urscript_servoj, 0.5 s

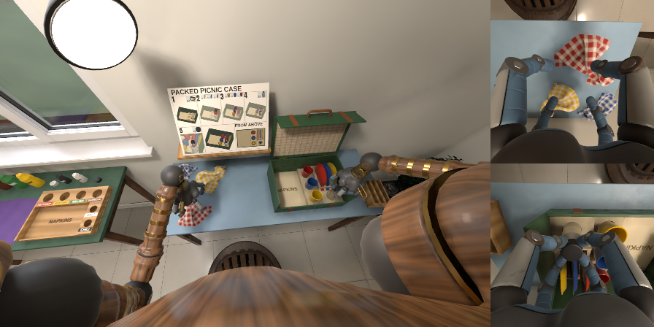R joints 88 89 -135 109 71 -48 -16, 406 -584 152, 0 0 -100, 72 69 0, 33, tips 0 -26 177, 26 -1 177, 1 27 177, -28 1 177. L joints -66 -19 53 128 16 -115 -24, 431 225 180, 0 0 -100, -69 72 0, 99, tips 0 59 179, 60 0 178, 0 -60 178, -60 0 179. Torso joints 557. Base. Camera 103 -12 1008, 53 -7 -84, -13 -99 0
servoj([1.5434, 1.5605, -2.3574, 1.8995, 1.2416, -0.8418, -0.2736]) # right
rq_move(211) # right
set_thumb([0.000, -0.026, 0.177]) # right
set_index([0.026, -0.001, 0.177]) # right
set_middle([0.001, 0.027, 0.177]) # right
set_ring([-0.028, 0.001, 0.177]) # right
servoj([-1.1586, -0.3248, 0.9203, 2.2271, 0.2805, -2.0080, -0.4187]) # left
rq_move(125) # left
set_thumb([0.000, 0.059, 0.179]) # left
set_index([0.060, 0.000, 0.178]) # left
set_middle([0.000, -0.060, 0.178]) # left
set_ring([-0.060, 0.000, 0.179]) # left
set_torso([0.557])
set_base([0.000, 0.000, 0.0000])

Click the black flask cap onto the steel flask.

servoj([1.5424, 1.5586, -2.3585, 1.8985, 1.2386, -0.8423, -0.2714]) # right
rq_move(205) # right
set_thumb([0.000, -0.029, 0.178]) # right
set_index([0.027, -0.001, 0.177]) # right
set_middle([0.001, 0.030, 0.178]) # right
set_ring([-0.029, 0.001, 0.177]) # right
servoj([-1.1593, -0.3238, 0.9208, 2.2265, 0.2797, -2.0085, -0.4190]) # left
set_base([0.000, 0.000, 0.0002])
